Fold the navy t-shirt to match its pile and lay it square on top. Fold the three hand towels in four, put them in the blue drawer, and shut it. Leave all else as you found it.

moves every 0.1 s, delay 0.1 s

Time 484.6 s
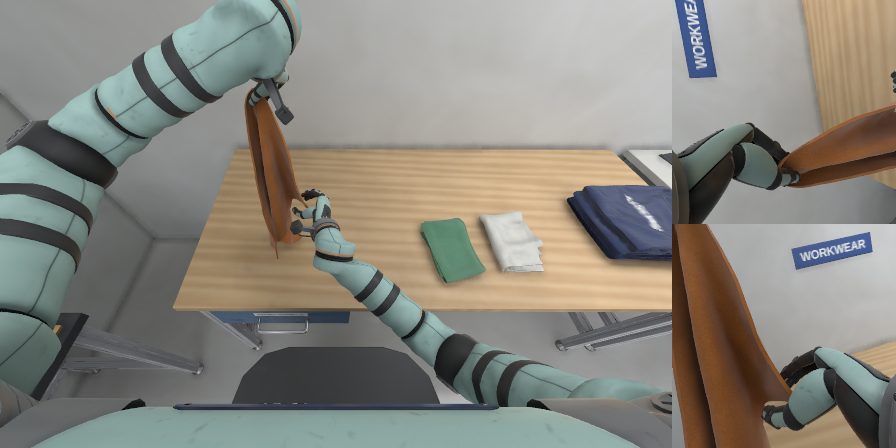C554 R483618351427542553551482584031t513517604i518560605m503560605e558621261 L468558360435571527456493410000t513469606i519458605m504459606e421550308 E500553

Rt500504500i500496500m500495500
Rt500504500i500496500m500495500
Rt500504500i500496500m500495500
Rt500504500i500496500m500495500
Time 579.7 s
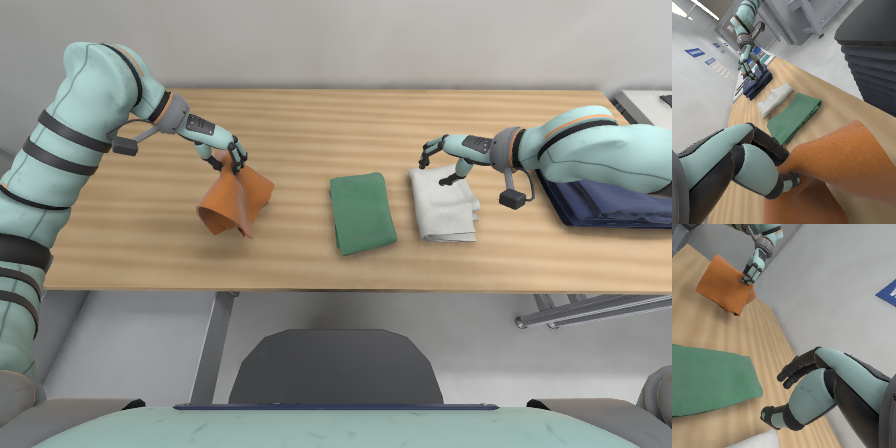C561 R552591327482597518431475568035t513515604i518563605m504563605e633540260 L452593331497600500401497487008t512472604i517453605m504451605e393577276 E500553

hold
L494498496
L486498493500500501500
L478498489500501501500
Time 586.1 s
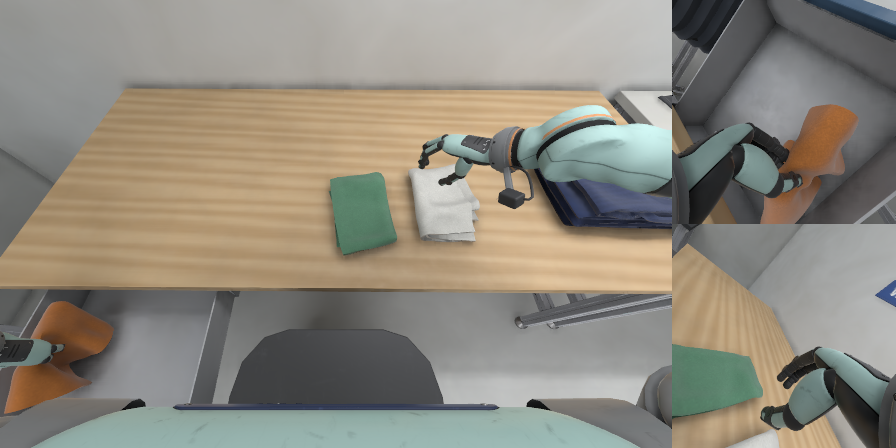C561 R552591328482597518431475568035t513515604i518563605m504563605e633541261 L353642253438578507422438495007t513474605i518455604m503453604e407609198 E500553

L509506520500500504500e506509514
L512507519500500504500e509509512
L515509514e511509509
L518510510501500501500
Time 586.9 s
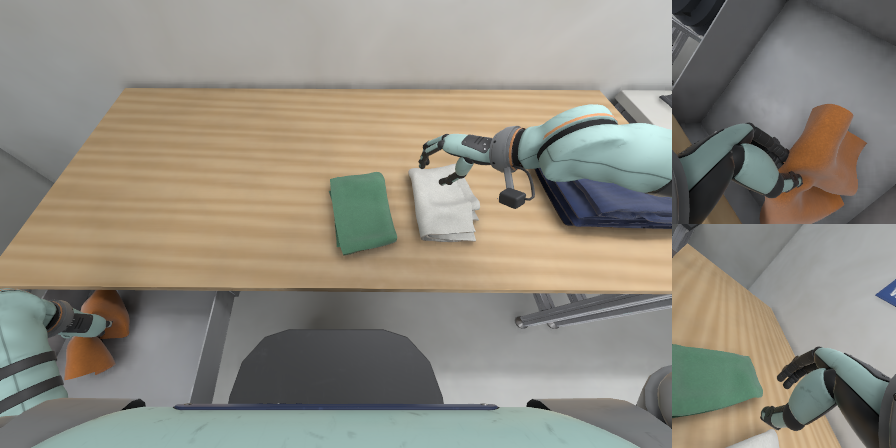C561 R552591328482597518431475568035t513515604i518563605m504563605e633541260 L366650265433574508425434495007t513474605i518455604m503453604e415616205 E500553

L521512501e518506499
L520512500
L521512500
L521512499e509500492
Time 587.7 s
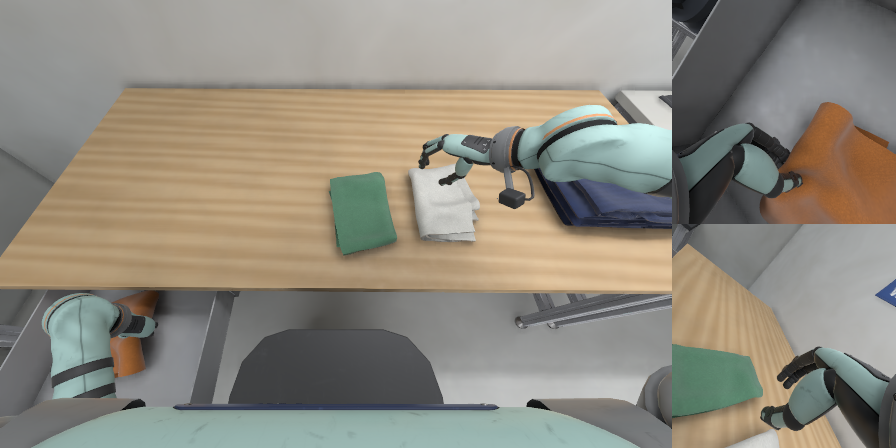C561 R552591328482597518431475568035t513515604i518563605m504563605e633541260 L384662266433574507426433495007t513474605i518455604m503453604e426618200 E500553

L521511499e503498493
L521511499e502498494
L522509499e499497494
L522508499500500500500e502498495
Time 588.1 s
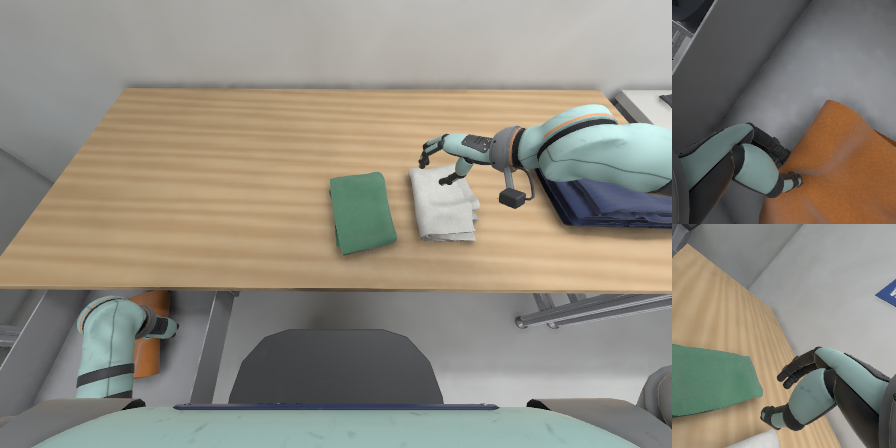C561 R552591328482597518431475568035t513515604i518563605m504563605e633541260 L394667266433574507426433495007t513474605i518455604m503453604e427617196 E500553

L518505499e503499497
L513502499e500499498
L506501500e498499499
hold
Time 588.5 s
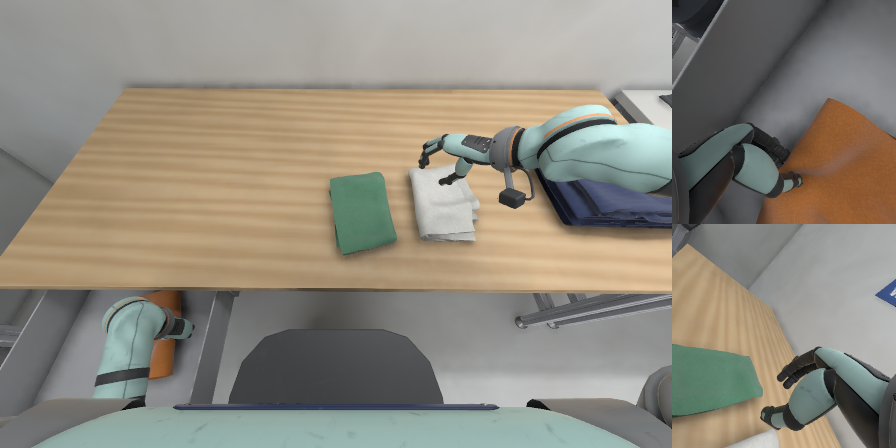C561 R552591328482597518431475568035t513515604i518563605m504563605e633541260 L401670266433574507426433495007t513474605i518455604m503453604e427616194 E500553

L500499499
hold
hold
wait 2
L503500500500500497500
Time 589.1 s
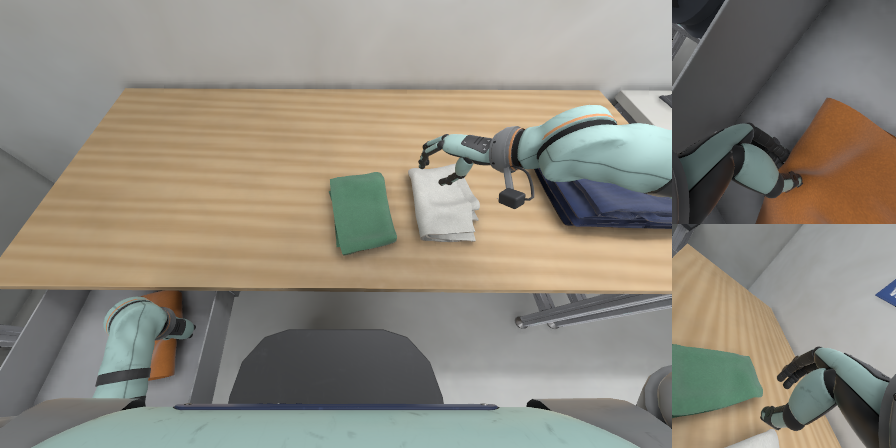C561 R552591328482597518431475568035t513515604i518563605m504563605e633541260 L401670266433574507426433495007t513474605i518455604m503453604e427616194 E500553

L507502500500500494500
L509502499500500493500
L508502499500501494500
L504501499500501496500
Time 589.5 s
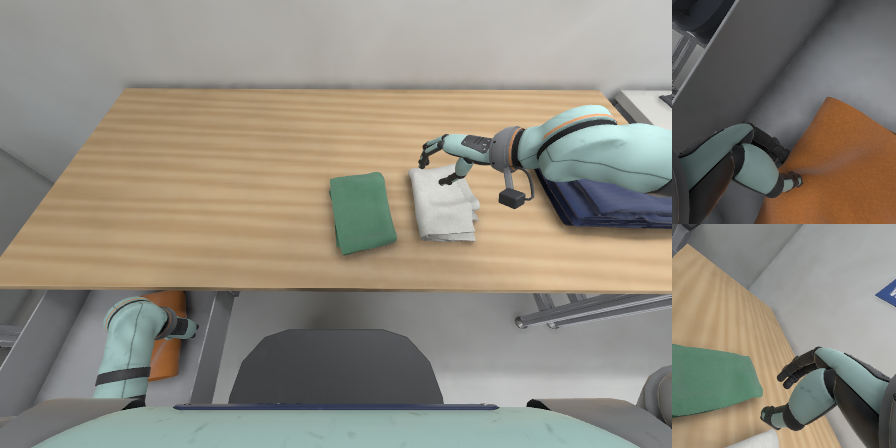C561 R552591328482597518431475568035t513515604i518563605m504563605e633541260 L404671266439579507421439495007t513474605i518454605m503453604e427616194 E500553

hold
hold
Li498512495m500507497
Lt501484495i499506498m500502499
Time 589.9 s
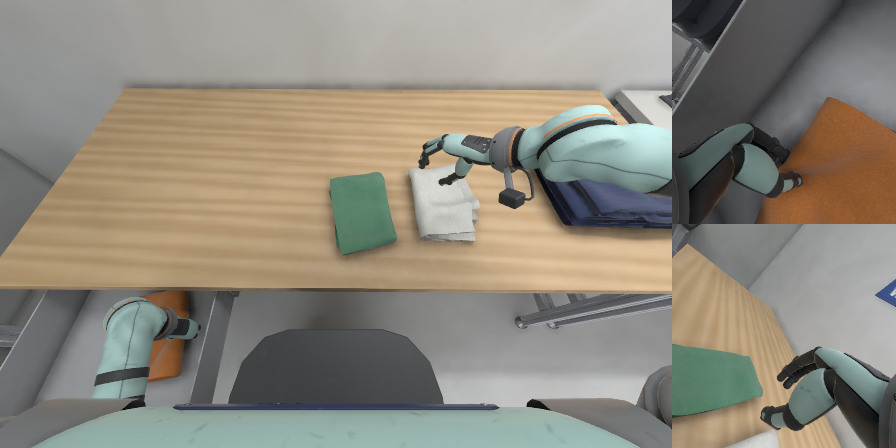C561 R552591328482597518431475568035t513515604i518563605m504563605e633541260 L405672266442581508419442496007t513473605i518454605m503453605e427616194 E500553

L501499499t500499498i500493500m500492500
Lt500510499i501484500m501488500
Lt500512500i500484500m501486500
Lt499512500i500487500m501487500
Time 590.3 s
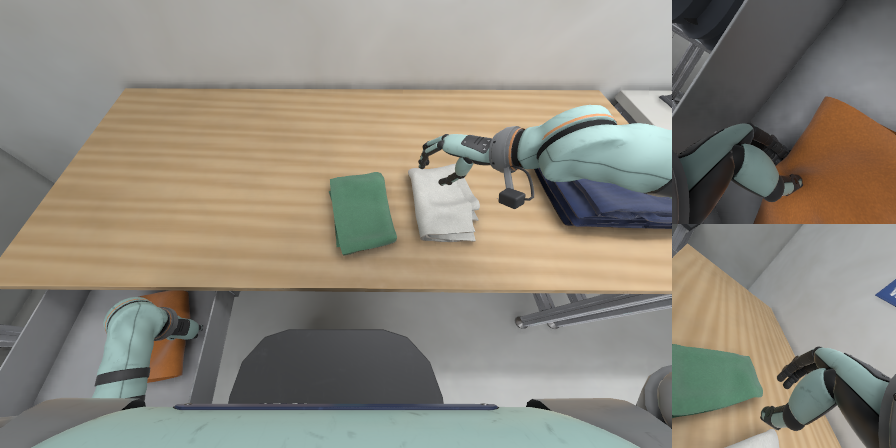C561 R552591328482597518431475568035t513515604i518563605m504563605e633541260 L405672266442581508419442496022t513478604i518443605m503444605e427616194 E500553

Li500495500m500494500
Lt500502500i500499500m500499500
Lt500499500
Li500501500
hold
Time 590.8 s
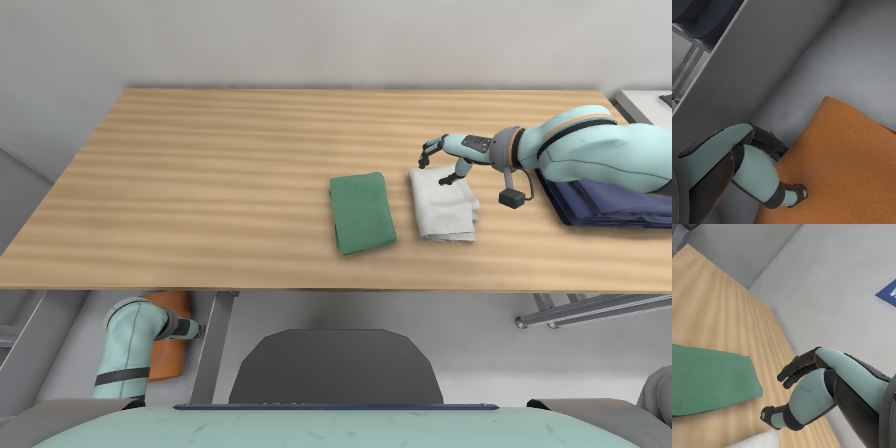C561 R552591328482597518431475568035t513515604i518563605m504563605e633541260 L405672266442581508419442496036t513485604i518436605m504437605e427616194 E500553

L501498500
hold
hold
L500498499
hold
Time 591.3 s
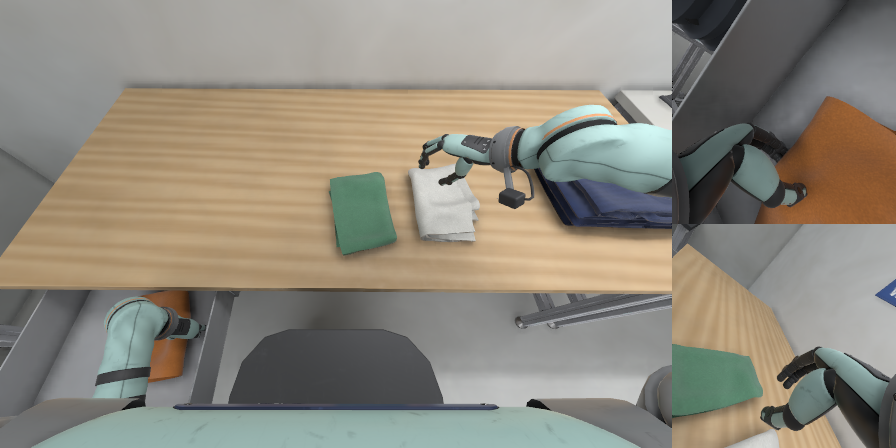C561 R552591328482597518431475568035t513515604i518563605m504563605e633541260 L406671266442581508419442496036t513485604i518437605m504437605e427616194 E500553

hold
L501499499
hold
hold
hold
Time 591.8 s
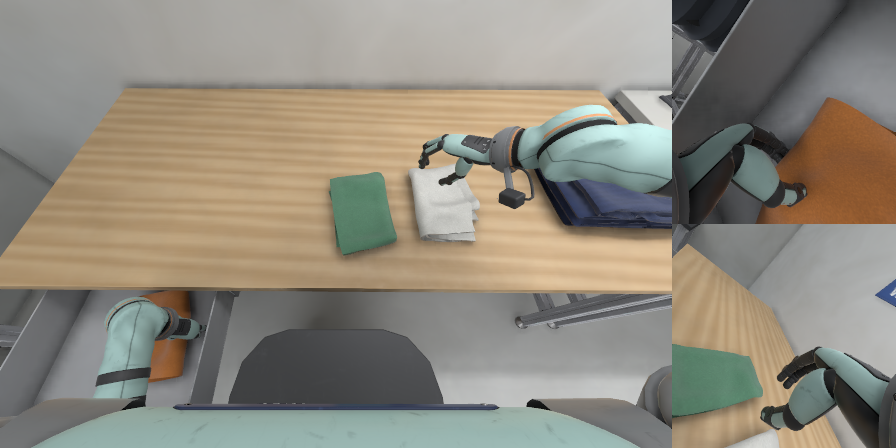C561 R552591328482597518431475568035t513515604i518563605m504563605e633541260 L406671266442581508419442496036t513485604i518437605m504437605e427616194 E500553

L502496499500500497500
L505493499500500494500
L506488498500501491500
L506483497500501488500
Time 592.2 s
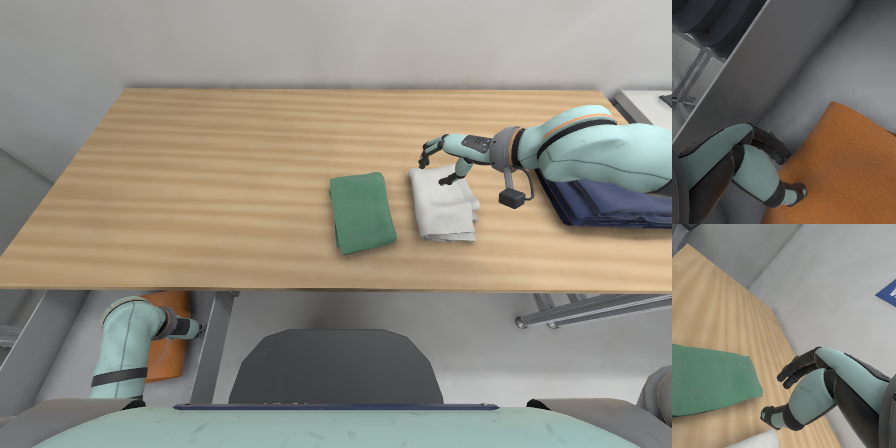C561 R552591328482597518431475568035t513515604i518563605m504563605e633541260 L408669265447584508415447496036t513485604i518437605m504437605e427616194 E500553

L502478496500501489500e490497499
L499475495500501490500e487495498
L497474495500501491500e482492497
L496475495500500492500
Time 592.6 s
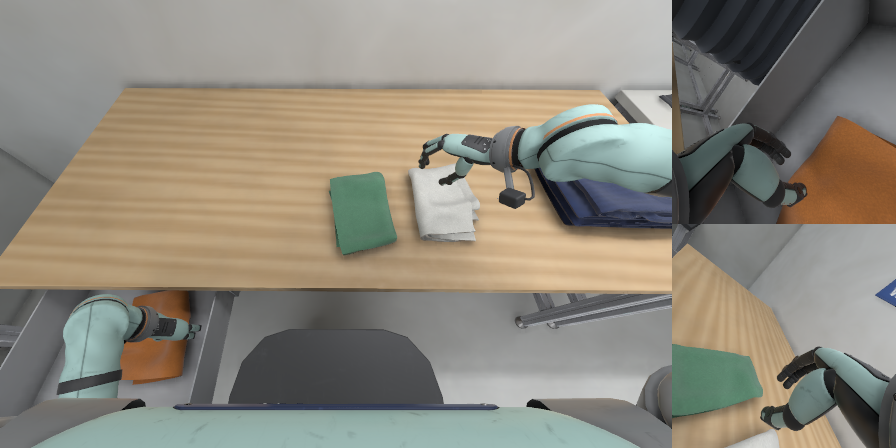C561 R552591328482597518431475568035t513515604i518563605m504563605e633541260 L409660264461592509408461497036t513485604i518437605m504437605e422614193 E500553

L493476494500499493500
L490476494500499495500
L486478495499499496500
L484480495500499496500e480487498
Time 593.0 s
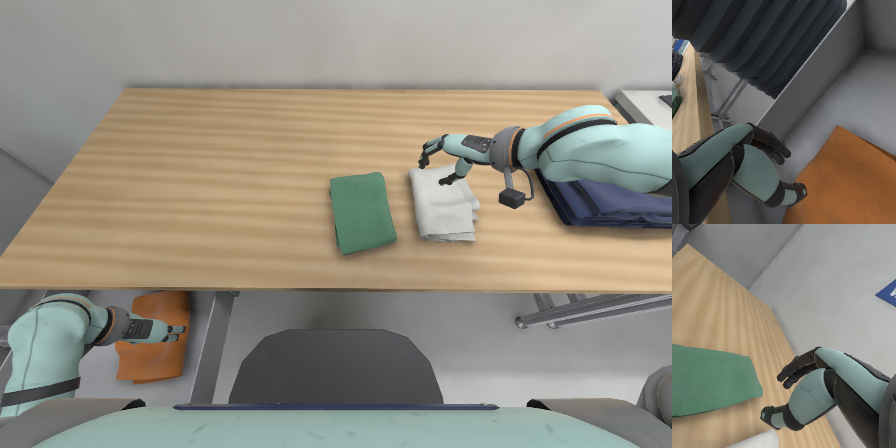C561 R552591328482597518431475568035t513515604i518563605m504563605e633541260 L406649262469595508405470497036t513485604i518437605m504437605e413608190 E500553

L482482495500499496500e484488497
L481483495500500497500e483487498
L483487496500500497500
L488491497
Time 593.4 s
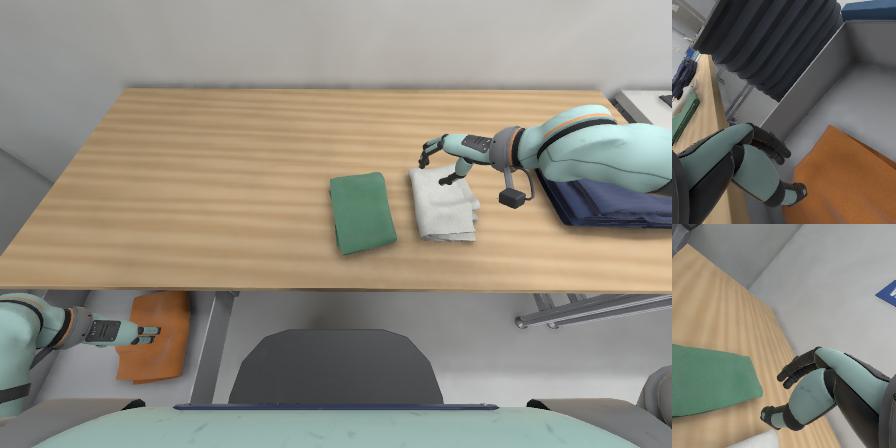C561 R552591328482597518431475568035t513515604i518563605m504563605e633541260 L399642260475596508403475496036t513485604i518437605m504437605e404602189 E500553

L494495498
L498498499
hold
hold
L495501496
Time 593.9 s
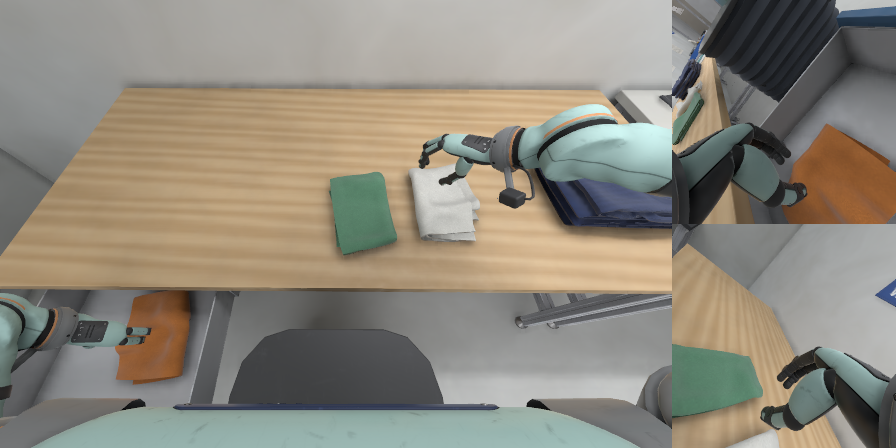C561 R552591328482597518431475568035t513515604i518563605m504563605e633541260 L396640259476597508403476496036t513485604i518437605m504437605e402600189 E500553

L489504493
L484507490
L481509487499499500500
L479511487e505503499
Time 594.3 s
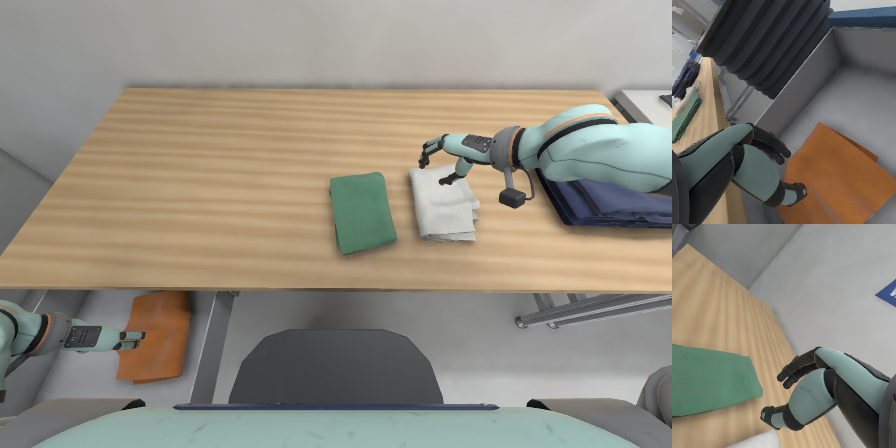C561 R552591328482597518431475568035t513515604i518563605m504563605e633541260 L392643257476597508403476496036t513485604i518437605m504437605e402600188 E500553

L480513487499500500500e506505501
L481514488e505505502
L482515489499500501500e504506504
L482517489499500501500e504507505
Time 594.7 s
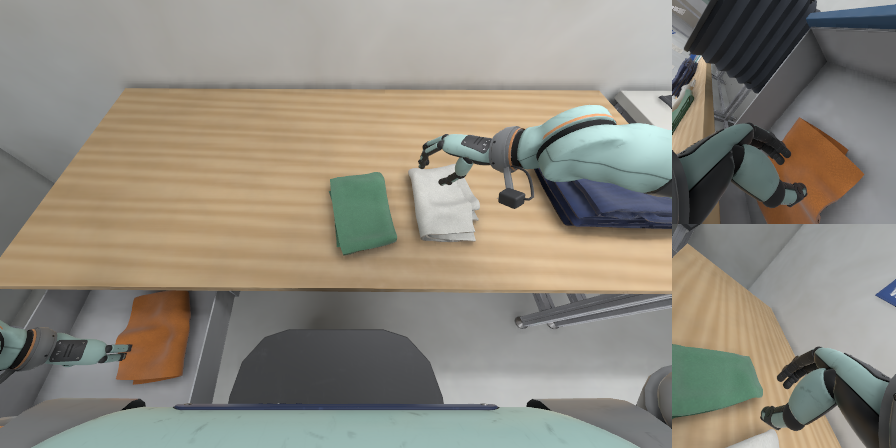C561 R552591328482597518431475568035t513515604i518563605m504563605e633541260 L383649252476597506403477496036t513485604i518437605m504437605e404601188 E500553

L483518490499500501500e504507507
L485520491499500501500e505508508
L487521491e507510509
L489522492e507511511
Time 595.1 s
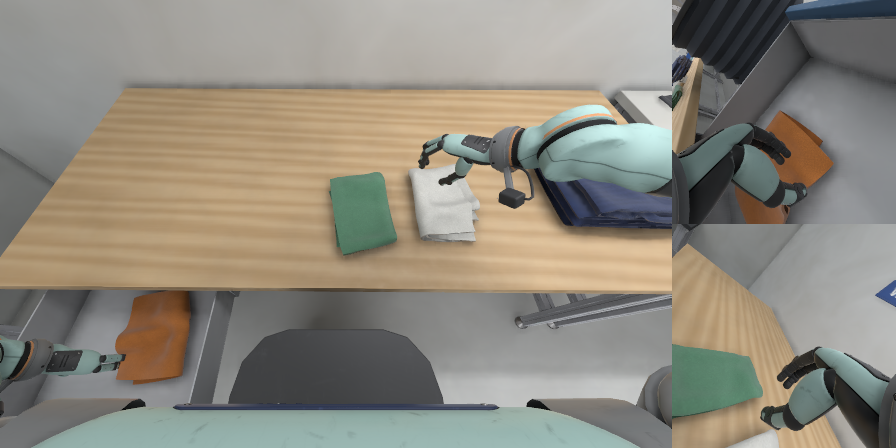C561 R552591328482597518431475568035t513515604i518563605m504563605e633541260 L375658248476597505403476496036t513485604i518437605m504437605e406605191 E500553

L491523494e507510511
L494519496e505508510
L497513497e504506507
L499506498e503504504
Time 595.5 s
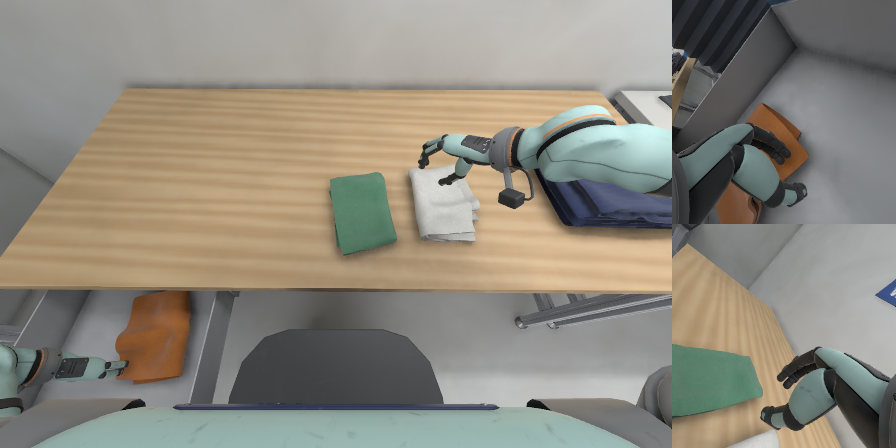C561 R552591328482597518431475568035t513515604i518563605m504563605e633541260 L371668245476597505403476496036t513485604i518437605m504437605e409609195 E500553

L500500499500500500500
hold
hold
L500500500
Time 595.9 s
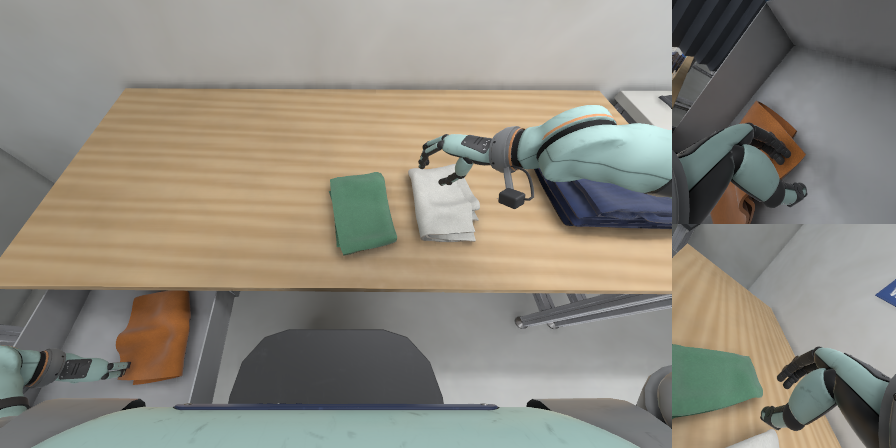C561 R552591328482597518431475568035t513515604i518563605m504563605e633541260 L371670245476597505403476496036t513485604i518437605m504437605e410610196 E500553

L500502499
L500504499
L500504500
L500505499
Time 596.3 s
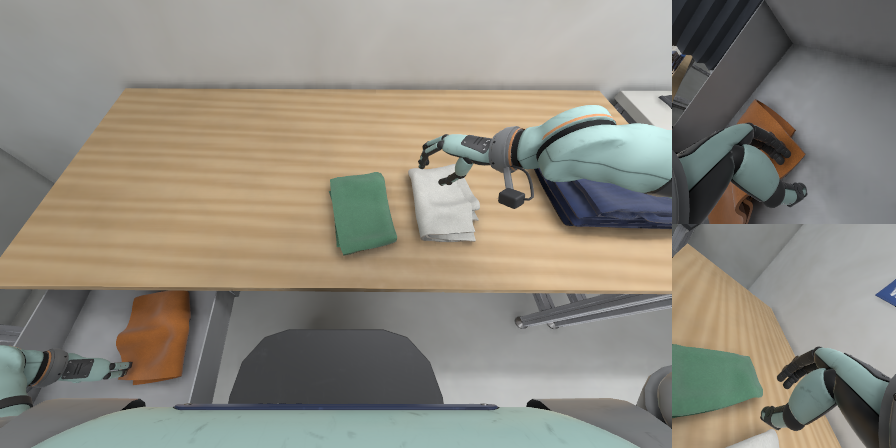C561 R552591328482597518431475568035t513515604i518563605m504563605e633541260 L371671245476597505403476496036t513485604i518437605m504437605e410610197 E500553

L500506499
L500505499
L499505499m499499501
Li500498501
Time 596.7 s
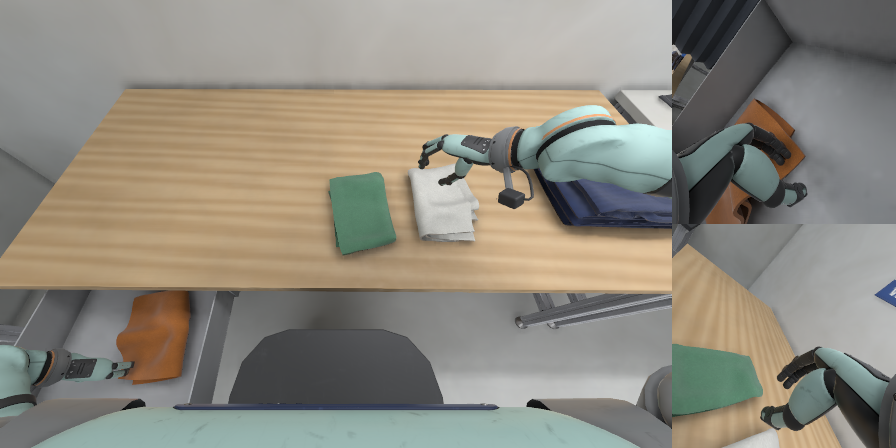C561 R552591328482597518432474568035t513515604i518563605m504563605e632541261 L370672245477597505403477496034t513485604i517439605m504438604e409611198 E500553

L498505499
Li501497501m500497501
Li501496501
hold
L498504499m500496502
L499503498i501495501
L499502497
L499501495m499496501
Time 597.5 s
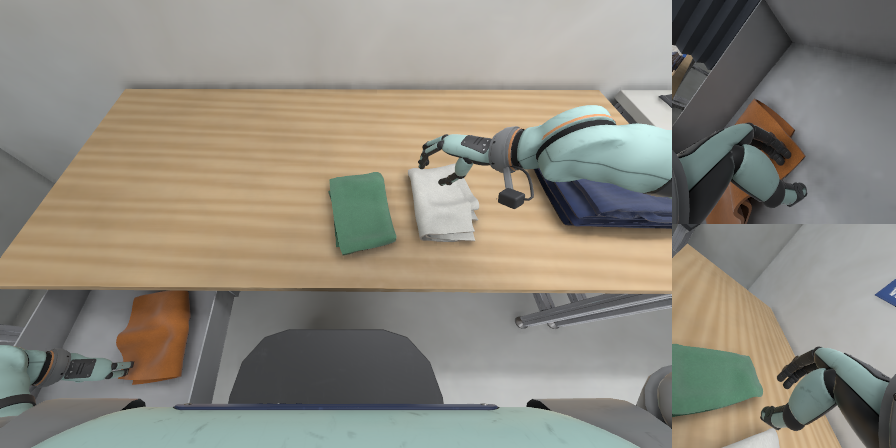C561 R552591328482597518432474568035t513515604i518563605m504563605e633541261 L371672245477597505403477496034t513485604i518438605m504438605e409610198 E500553

L500501494i501495501
L500502494
L500502493m500497501
L501502493
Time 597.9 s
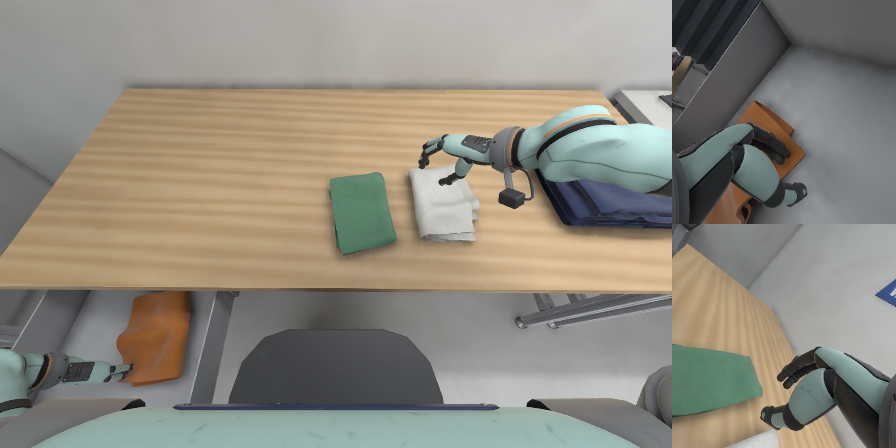C561 R552591328482597518432475568035t513515604i518563605m504563605e633541260 L371672243476597505403477496036t513485604i517437606m503436606e410610196 E500553

L501502493
L500502493
L500502493
L500502493m500498500
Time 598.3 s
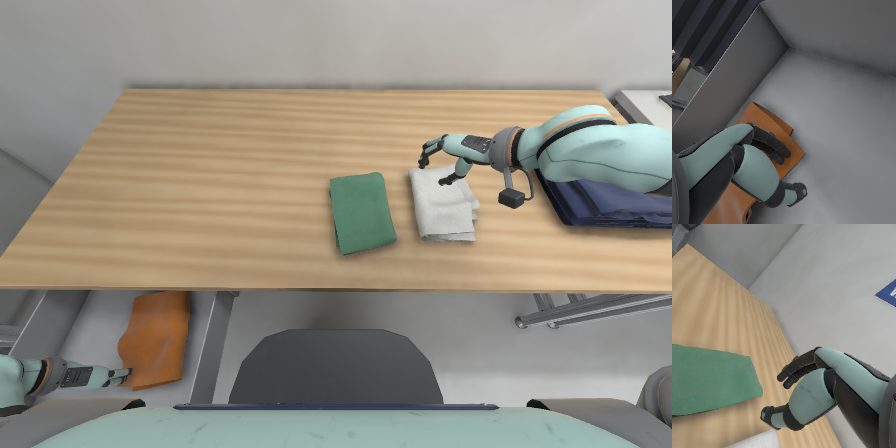C561 R552591328482597518432475568035t513515604i518563605m504563605e633541260 L371672241476597505403477496036t513485604i517436606m503436606e411610194 E500553

L500502494i502498500
L500502494m500499500
L500502493
L500502493i501498500
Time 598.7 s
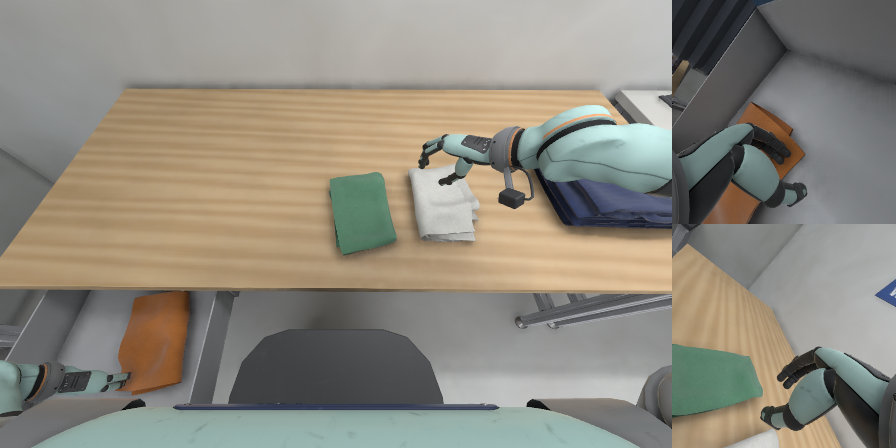C561 R552591328482597518431475568035t513515604i518563605m504563605e633541260 L371672239476597505403477496036t513485604i518436606m503436605e411609193 E500553

L500502494
hold
L500502497
Li501498500
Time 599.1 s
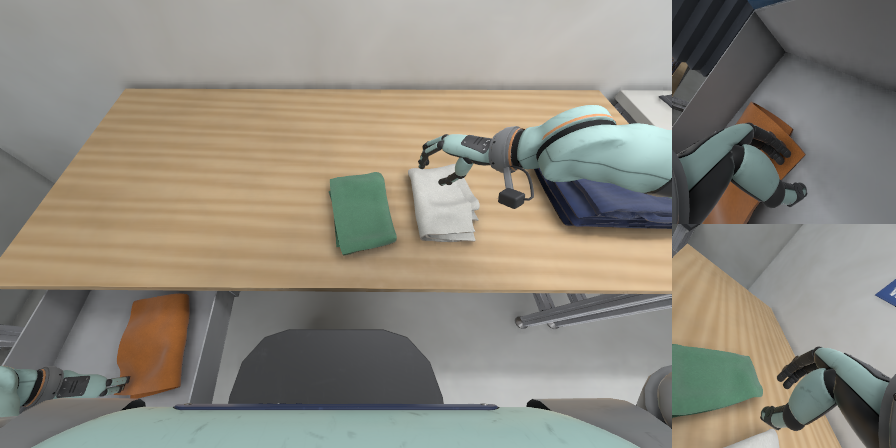C561 R552591328482597518432475568035t513515604i518563605m504563605e633541260 L371672237476597505403477496036t513485604i518437605m503436605e412609192 E500553

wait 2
Lm500499501
L499499499t500506500i501491500m500492500e503502501
L499493499t500512500i501483500m500484500e501500499
L499487500500499500500t500516501i501476499m500476499
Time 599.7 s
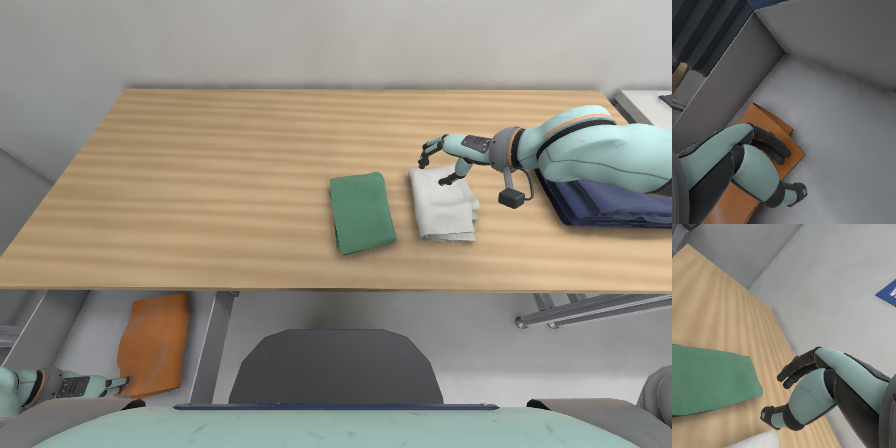C561 R552591328482597518431475568035t513515604i518563605m504563605e633541260 L371672237476597505403477496037t513486604i518436605m504436605e412609192 E500553

L499482501500497500500t500517500i501474496m500473497
L500482502500493499500t500516498i500485497m500482498
L500486503500488498500t500510498i499497499m500495500
L500490505500484497500i499504502m500503502
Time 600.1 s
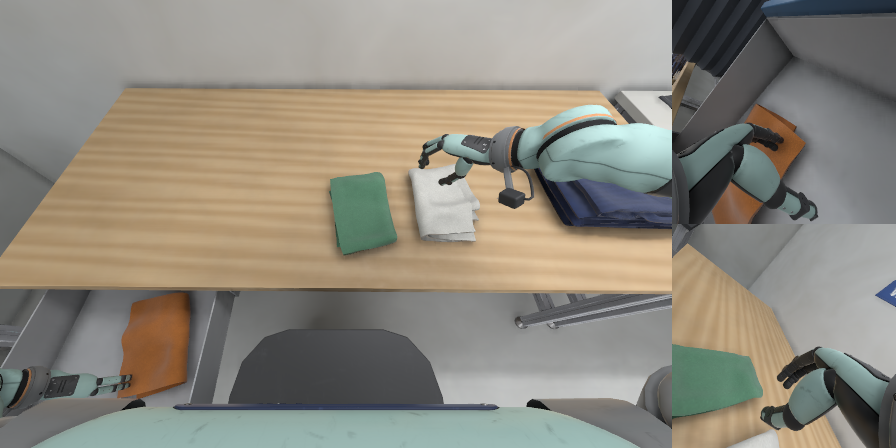C561 R552591328482597518431475568035t513515604i518563605m504563605e633541260 L372665238477597503403477491081t512505604i519407602m503407604e411606189 E500553

L500492506500483497500
L500492506500483497500e502502501
L499493506501483497500m500501500
L500494507501483497500
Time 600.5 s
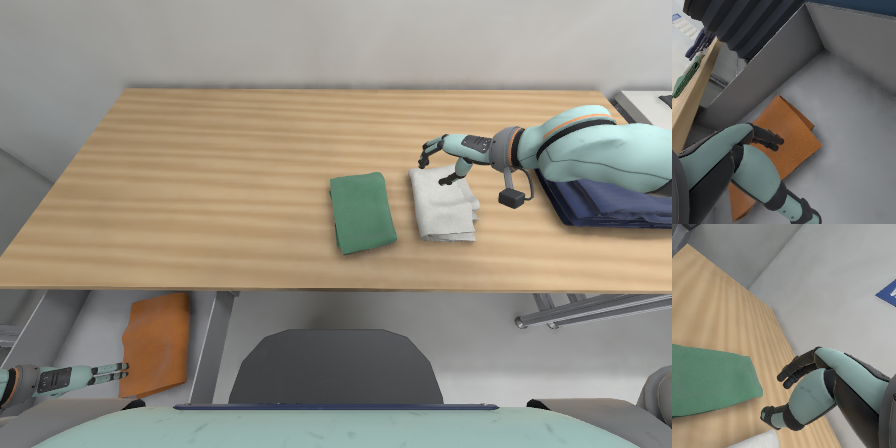C561 R552591328482597518431475568035t513515604i518563605m504563605e633541260 L372662240481598497408481466081t512510603i518410604m503410605e410606189 E500553

L500495508500483498500
L500496508500483498500
L500496508501483497500
L500497508501483497500
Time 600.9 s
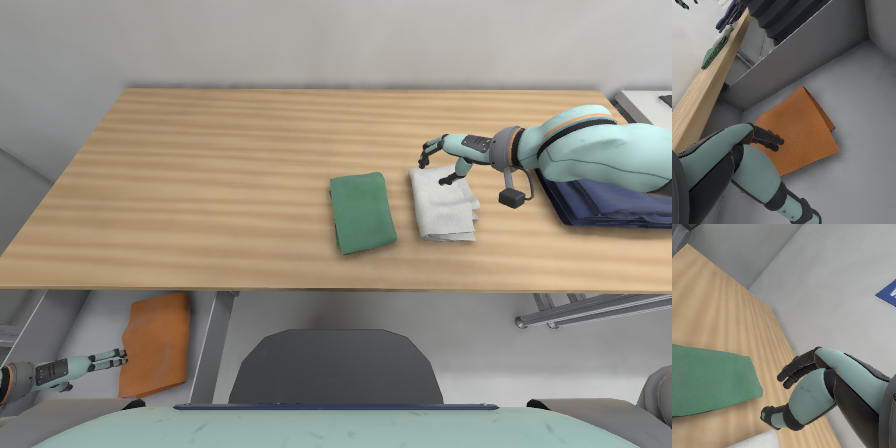C561 R552591328482597518431475568035t513515604i518563605m504563605e633541260 L372660244486599493419484443081t512510603i518411604m503410605e411606189 E500553

L500498508500483497500e506505504
L500498507501483498500e508506504
L500498506502483499500e510506502
L500499506502483499500e512507501
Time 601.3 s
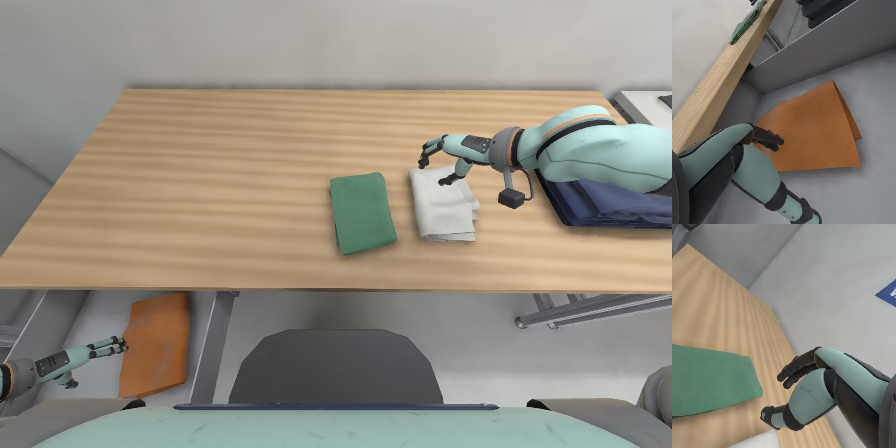C561 R552591328482597518431475568035t513515604i518563605m504563605e633541260 L372660247492599491436488424081t512510603i518411604m503410605e414609190 E500553

L500499506503483499500e512508502
L500499507503483500500e514508502
L500499507503483500500e514507503
L500500507502483499500e514507504
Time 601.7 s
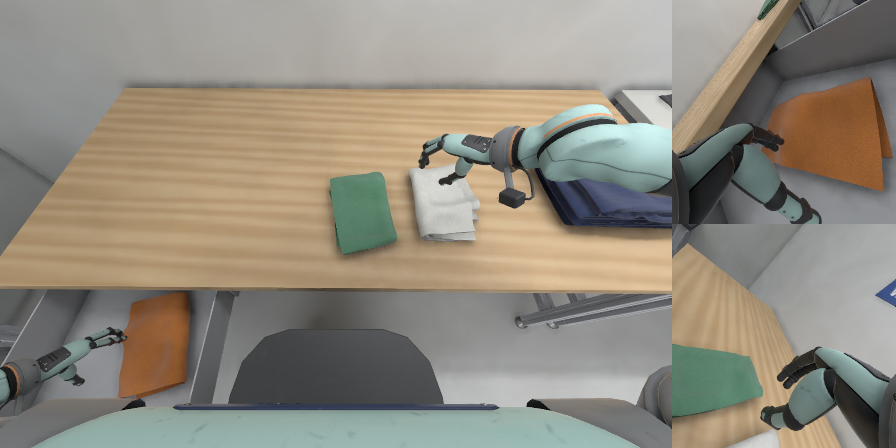C561 R552591328482597518431475568035t513515604i518563605m504563605e633541260 L372659251495600493458492409081t512510603i518411604m503410605e419611191 E500553

L500500507502483499500e513505502
L500500506503483500500e511502497
L500501506503483500500e509500494
L500502507503483499500e507499494
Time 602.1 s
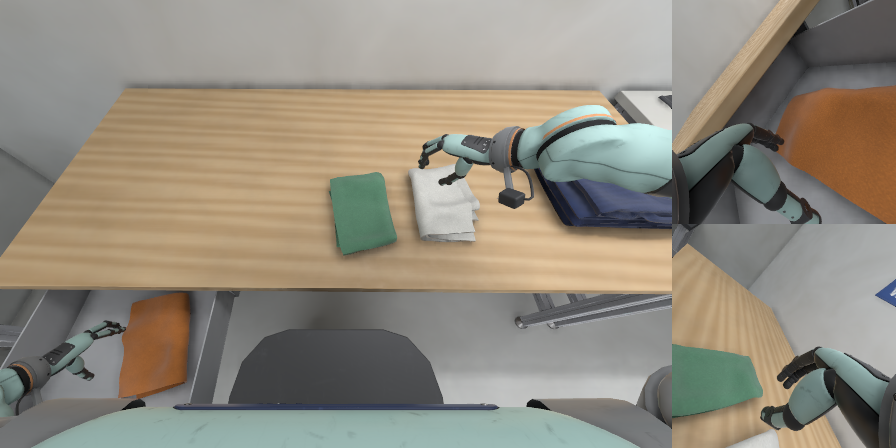C561 R552591328482597518431475568035t513515604i518563605m504563605e633541260 L372660254498600496484495401081t512510603i518411604m503410605e424614191 E500553

L500502507503484499500e507499495
L500502506502486500500e507500496
L501501504502489500500e506500497
L500500502501492500500e504500498
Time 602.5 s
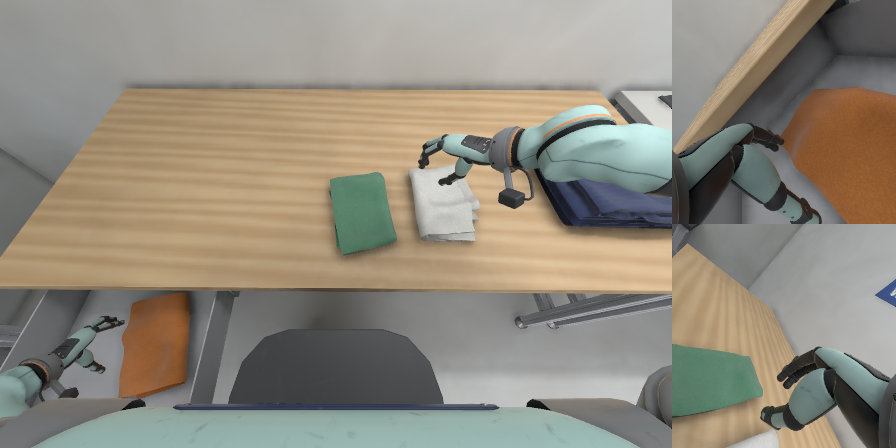C561 R552591328482597518431475568035t513515604i518563605m504563605e633541260 L372662258500600499508499400081t512510603i518411604m503410605e427613189 E500553

hold
hold
hold
hold
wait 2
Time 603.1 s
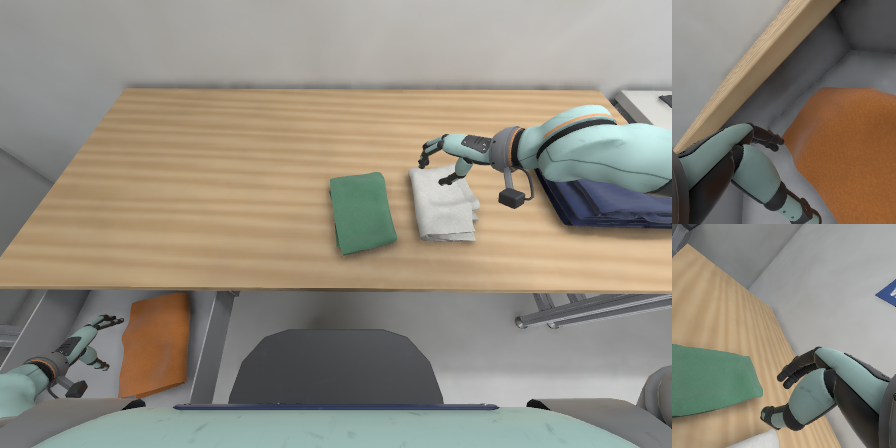C561 R552591328482597518431475568035t513515604i518563605m504563605e633541260 L372662258500600500515500401081t512510603i518411604m503410605e428613189 E500553

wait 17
L501501500501500500500
L502503500e498497496
L502505499e496496494
L502507499e498497496
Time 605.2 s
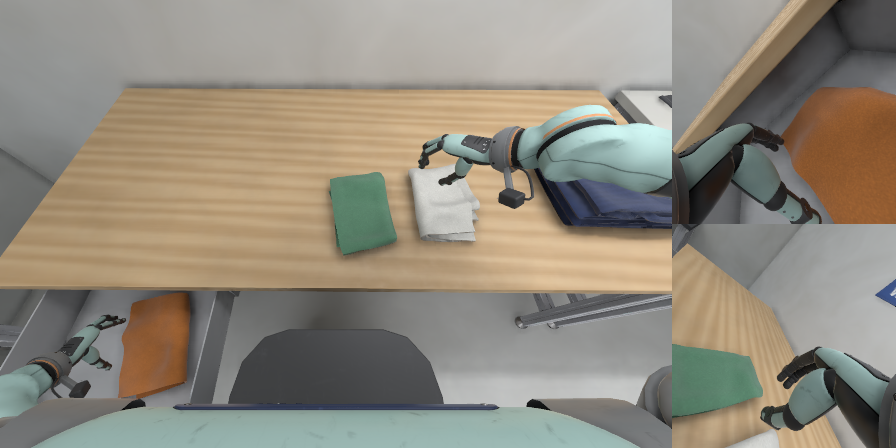C561 R552591328482597518431475568035t513515604i518563605m504563605e633541260 L372663258500600500515500401081t512510603i518411604m503410605e428613188 E500553

L503507500e499498497
L503507500e499498497
L503508499501500500500e499498497
L503508499e499498497
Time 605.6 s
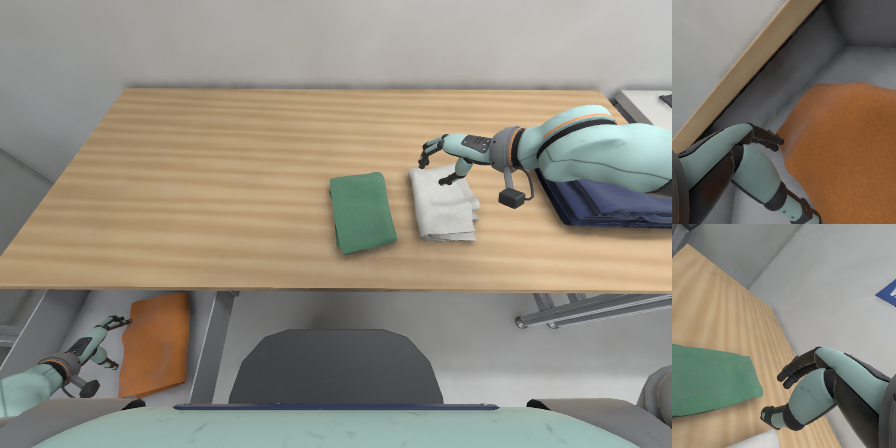C561 R552591328482597518431475568035t513515604i518563605m504563605e633541260 L373667259500600501515501401081t512510603i518411604m503410605e427612187 E500553

L503508499e498498498
L503507500e498498498
L502507499e498498498
L502508499e498498498
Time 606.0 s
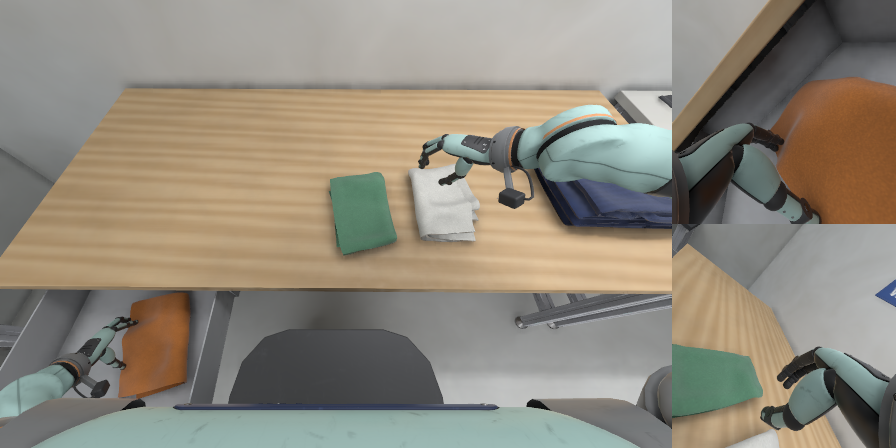C561 R552591328482597518431475568035t513515604i518563605m504563605e633541260 L375671259500600501515501401081t512510603i518411604m503410605e426611186 E500553

L502506499501500500500
L502504499
hold
hold
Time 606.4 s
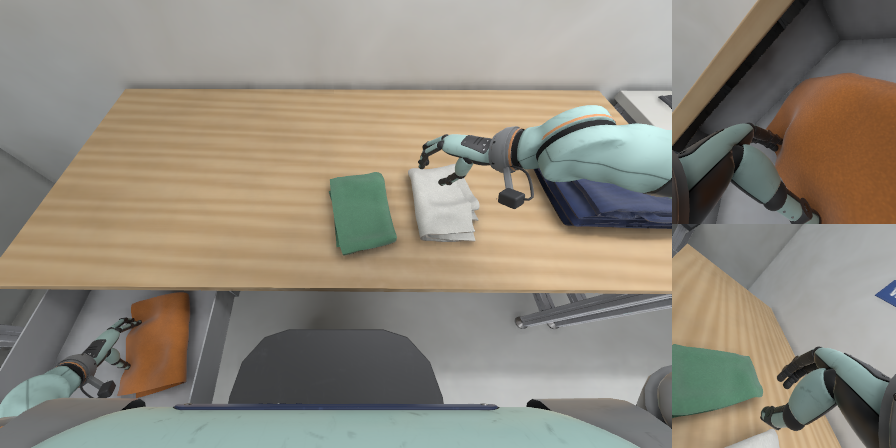C561 R552591328482597518432474568035t513515604i518563605m504563605e633541261 L375673259500600503515503401081t512510603i518410604m503410605e426611185 E500553

Lm500501500
Lt501501500i500502501
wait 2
L501502499t501500500
L502502499
L503502500e499499499
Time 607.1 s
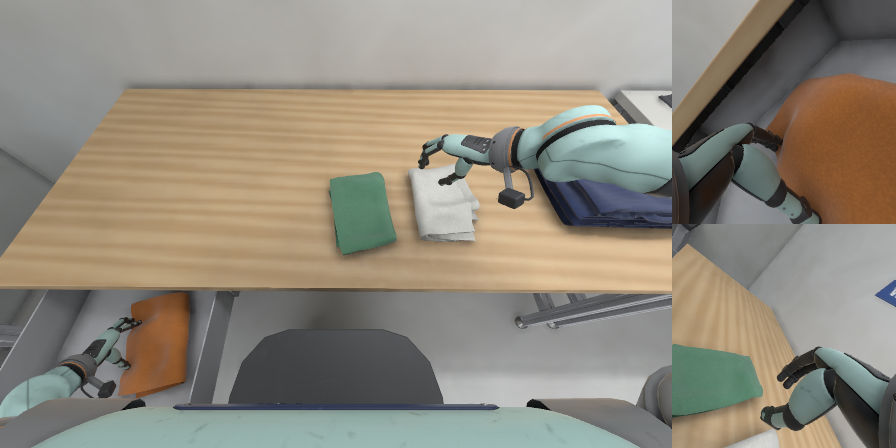C561 R552591328482597518432474568035t513515604i518563605m504563605e633541261 L375673259499600503515503401081t512511603i517410604m503410605e426611185 E500553

L504502500t501500500i501502501e497497497
L504502500e497497496
L505502500m501501501e497497496
L505502500i502502501
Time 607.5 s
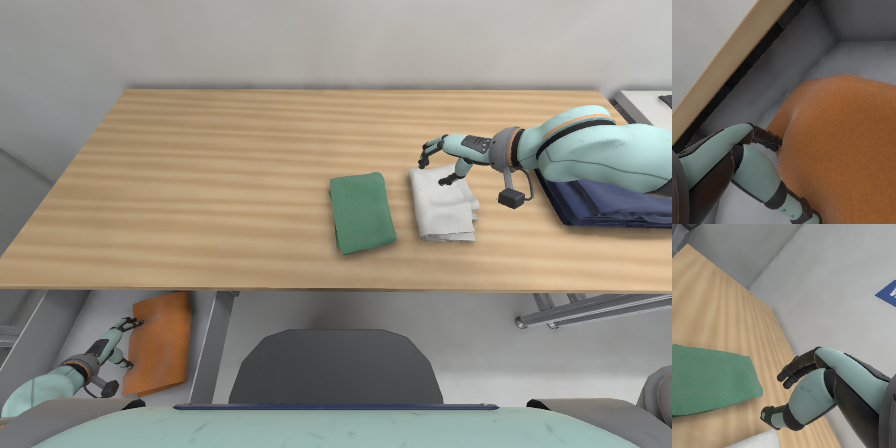C561 R552591328482597518432475568035t513515604i518563605m504563605e633541261 L377673259499600503515503401081t513511603i517410604m503410605e425610184 E500553

L505502500
L505502500t501499499
L505502499
L505502499t501499500
